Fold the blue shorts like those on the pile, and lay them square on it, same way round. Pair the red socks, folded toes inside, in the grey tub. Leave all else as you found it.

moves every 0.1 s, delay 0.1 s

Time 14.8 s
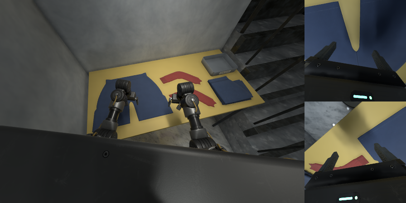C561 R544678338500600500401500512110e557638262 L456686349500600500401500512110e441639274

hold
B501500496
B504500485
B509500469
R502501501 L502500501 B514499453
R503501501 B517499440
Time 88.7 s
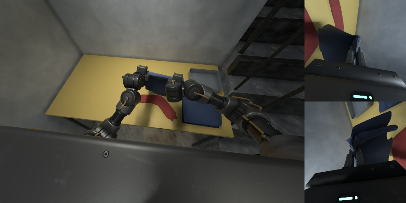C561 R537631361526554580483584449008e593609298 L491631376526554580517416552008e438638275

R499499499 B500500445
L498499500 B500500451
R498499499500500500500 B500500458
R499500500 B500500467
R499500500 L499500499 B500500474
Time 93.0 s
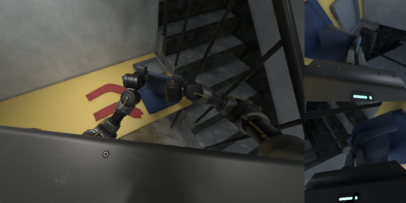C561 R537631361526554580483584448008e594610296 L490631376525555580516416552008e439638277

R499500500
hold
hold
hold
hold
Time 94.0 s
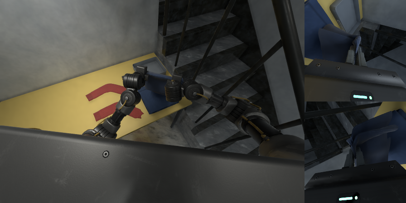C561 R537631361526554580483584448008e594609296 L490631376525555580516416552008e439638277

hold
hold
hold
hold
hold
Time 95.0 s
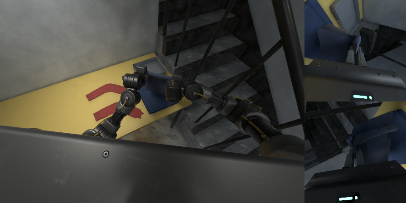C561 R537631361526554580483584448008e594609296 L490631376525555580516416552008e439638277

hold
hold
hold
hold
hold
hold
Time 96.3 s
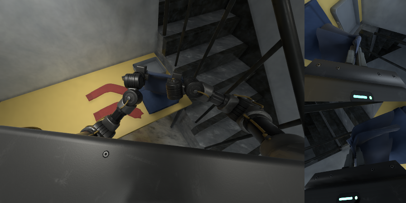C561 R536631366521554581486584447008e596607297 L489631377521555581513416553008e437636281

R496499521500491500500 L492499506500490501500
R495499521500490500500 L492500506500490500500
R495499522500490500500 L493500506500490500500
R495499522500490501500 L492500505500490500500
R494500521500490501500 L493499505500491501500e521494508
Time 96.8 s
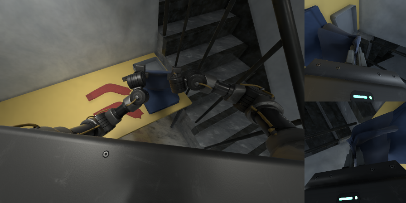C561 R534631376508554584496584446008e600595304 L485631380507554584504416554008e438632291

R495499519500491500500 L494499505500491501500e523496504
R497499512500494500500 L497500503500494500500e517497502
L499499501500497500500
hold
hold
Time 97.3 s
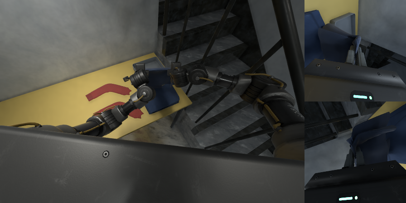C561 R531631384497555584502584445008e601586308 L483631382497554584498416554008e445630293

hold
hold
hold
R497499508500496500500 L498499503500496500500e513500496
R494499517500493500500 L496499505500492500500e526499492
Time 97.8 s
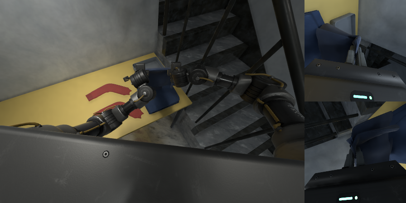C561 R532631384497555584502584446008e602586308 L483631382497554584498416554008e446629293

R493499522501491500500 L495499506500490500500e532498491
R493501521500490500500 L495501505500490501500e529497493
R492500521500490500500 L495501504500491500500e525497495
R492499521500490500500 L496501503500493500500e519496497
R491500520500490500500 L497500502501495500500e511498499
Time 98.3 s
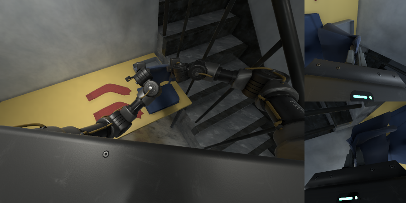C561 R529632393486555583509584446008e600580311 L481631385486555583491416554008e459628290

R492499519501491500500
R495500512501494500500
R498499505
R500500500500499500500
R500499499
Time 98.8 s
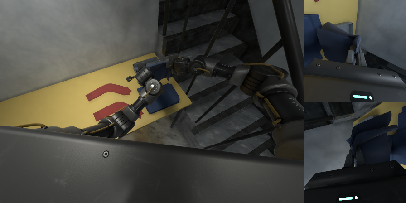C561 R526632401475554580516584448008e598578313 L480631386481554582488416553008e462627290

R500499499
hold
hold
R499500499
hold
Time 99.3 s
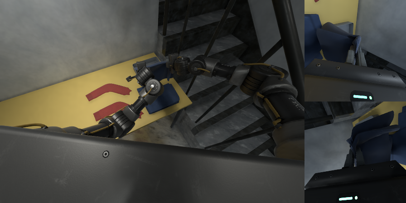C561 R525631401475554580516584448008e598578313 L480631386481554582488416553008e462628290

hold
L500499499
hold
hold
hold
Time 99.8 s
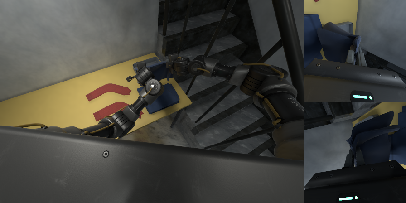C561 R525632401475554580516584448008e598578313 L480631386481554582488416553008e462628290

hold
hold
hold
hold
hold
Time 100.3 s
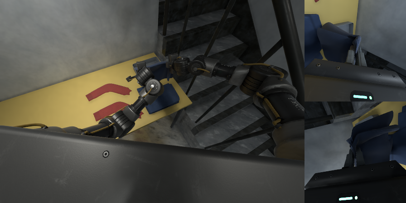C561 R525632401475554580516584448008e598578313 L480631386481554582488416553008e462628290

hold
hold
hold
hold
hold
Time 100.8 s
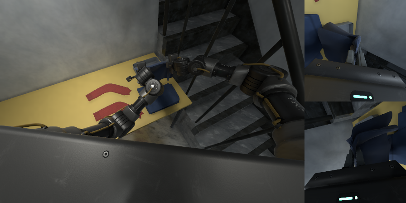C561 R525632401475554580516584448008e598578313 L480631386481554582488416553008e462628290

hold
hold
hold
hold
hold
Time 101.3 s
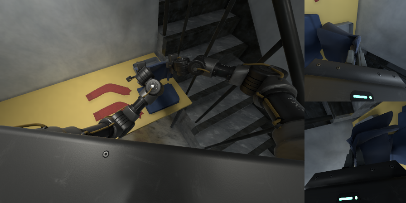C561 R525632401475554580516584448008e598578313 L480631386481554582488416553008e462628290

hold
hold
hold
hold
hold
R499499503500499500500 L499499502500501500500
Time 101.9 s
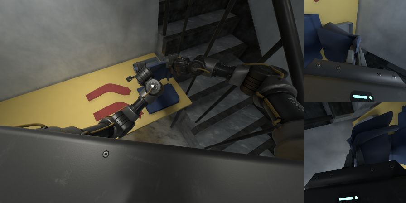C561 R525632401475554580516584448008e598578313 L480631386481554582488416553008e462628290

R497499507500497500500 L498500504
R495500512500496500500 L496500507500501500500
R494501515500495499500 L495501509e500500500
R494502516500495499500 L495502510500501500500
R494502514500495500500 L497503508
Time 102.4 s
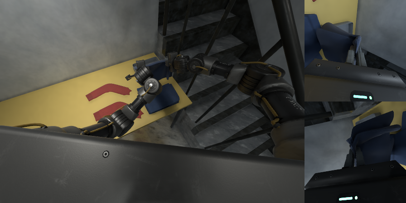C561 R524632406471555579519584449008e595577314 L479631388482554582489416553008e461627291

R496502511500496500500 L497503506
R496502508500497500500 L498503504500501500500
R498503506500497500500 L498504502
R498505504 L499505501
R499507502500499500500 L500507500
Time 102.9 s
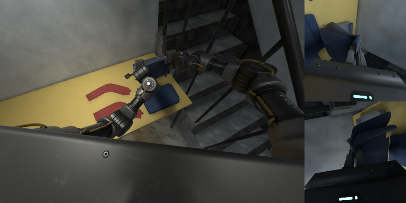C561 R521633411466555576522584450008e590577316 L478633392484555582489416554008e459628291

R499510501500499500500 L500510499
R499513501500499499500 L500513499
R499514501500499499500 L500514499499500499500
R499512500 L500512499
R500510500499500500500 L500509499
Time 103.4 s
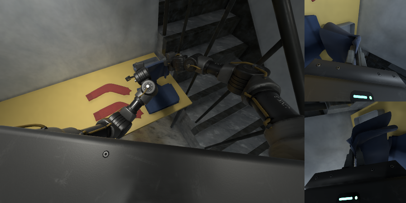C561 R521639412465556575524583450008e587580316 L478639392484555582489417554008e458629289

L500505499
L500502499
hold
hold
L500499500
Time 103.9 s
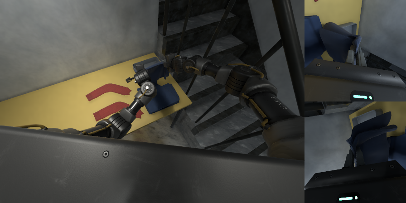C561 R521642412464556575524583449008e585581316 L478642392484556581489417555008e458630287

hold
hold
R501499500 L500498500
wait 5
R501501497 L501501497
R503503494e505498499 L502503494499499500500
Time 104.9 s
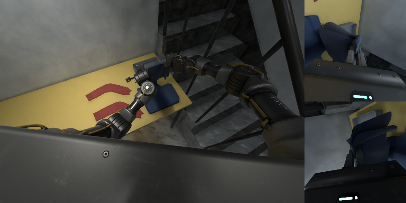C561 R521642412464556575524583449008e586581316 L478642392484556581489417555008e458630288

R505506490499500499500 L504505490
R506506488 L506506487498498500500e502501497
R507509485498500499500 L507509484498498500500e501502497
R508511484498500499500 L507510484498498500500e499502498
R508512484498500499500 L507512484498499499500e497502497
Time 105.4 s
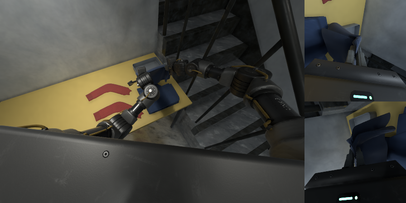C561 R524645407465558574525581447008e590582314 L480645386482558579487419557008e459631286

R508513483498500499500 L507513484498499499500e497503496
R507512484 L507513484498499499500e498503495
R507513484498500499500 L507514483498499500500e499503494
R508514484 L507513484498499500500e498503495
R508513485499500499500 L507513485e499503494
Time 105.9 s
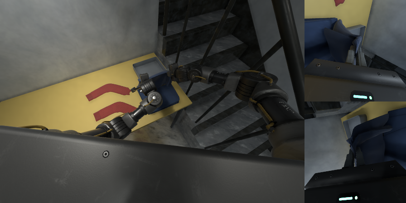C561 R527652399466561572526579445008e596585311 L484652378481561577485421559007e458632284

R508515485499499499500 L507514485498500500500e497503495
R507514485498499499500 L507515484498500499500e498503494
R506515485 L506515485498500499500e497503495
R507515486499500499500 L506516485e498503494
R506515488499500499500 L506514488499500500500e497502497
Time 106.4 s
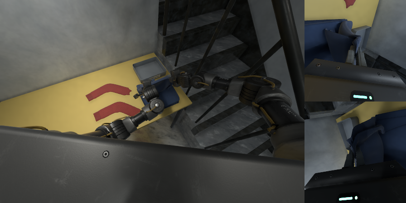C561 R531660391466563570527577443008e600588308 L487659370481563575484423561007e456634281

R505513489 L505513489499500500500e498502497
R504510492 L503510492
R503506494 L502507494
R502503497 L502503497
R501501499499500500500 L501501498499500500500
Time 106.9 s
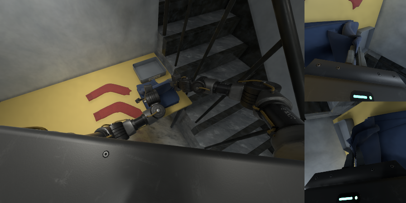C561 R533665387467564569528577442008e602590305 L489665366481564575484423562007e455635279

R500500500
hold
hold
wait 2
R499495502501500500500 L499495502501500500500
R498490504 L498490504501501500500
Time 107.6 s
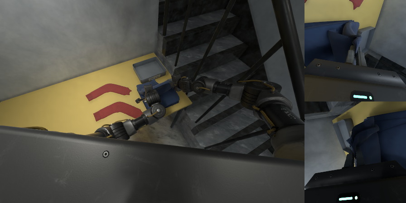C561 R533665387467565569528576442008e602590305 L490665366481565574484424563007e456635279

R496485507502501500500 L496485507502501500500e499499502
R495482509502500501500 L495482509502502500500e500499503
R494481511502500501500 L494481511502502500500e502499502
R495483512502500501500 L494483512502501501500e501498504
R494487512 L494487513502501501500e501498503
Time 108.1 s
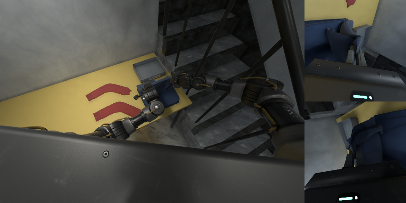C561 R531658391466562571527578444008e602588307 L488658370483563576486422561007e456634280

R494490513501500501500 L494491513502501501500e499499503
R493494514 L493495513502500500500e500500501
R493497514502500500500 L493497514e498499502
R492499515 L493499515501500500500e496499505
R492500516 L492499516
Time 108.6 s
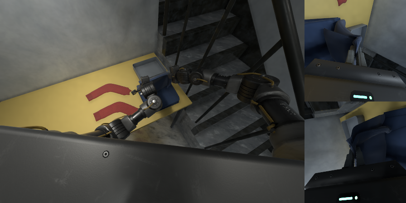C561 R528654397466560572526580446008e597586310 L485654377483560578487420559007e456633281

R492500518 L491500517501500500500
R492499518501500501500 L491499518
R492499514 L492500515501500500500
R495500510 L494499511
R497499505
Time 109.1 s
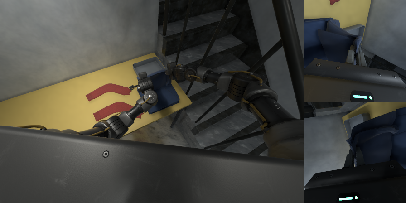C561 R524654406465559573525581447008e589587313 L481654385483559579487420558007e453632286

R500499502 L499499501
hold
hold
hold
hold
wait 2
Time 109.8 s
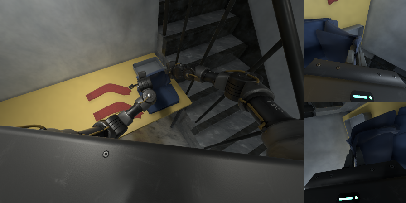C561 R523654407465559573525581447008e586587313 L480654387483559579487419558008e453632286

hold
L500500499
hold
R500501499 L500501498
R501503497 L501502497
R503506494499500499500 L502505494499499500500
R505508491 L504508491
R506510488499500499500 L506510487499499500500
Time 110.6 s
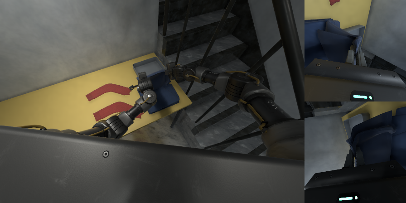C561 R524655406465560572526580446008e587587313 L480655385482560578487420558007e453632285

R508511485499500499500 L507511485499499500500
R508510484499500499500 L508510483498500499500
R509510483498500499500 L508511482
R509511483 L508510482498500500500e502503491
R508510483499500499500 L508510483e501502494
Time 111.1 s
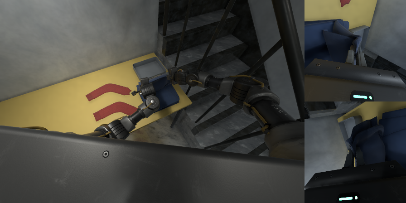C561 R528661398466562571527578444008e593590310 L484661377482562577486421560007e455634280

R508511483498500499500 L508510483498500500500e498502495
R508511483 L508512483498500499500e498503494
R508512483498500499500 L507512484498500499500e500503493
R508513483498500499500 L507513484498501499500e499503493
R508512485498500499500 L508513483497501500500e498503493
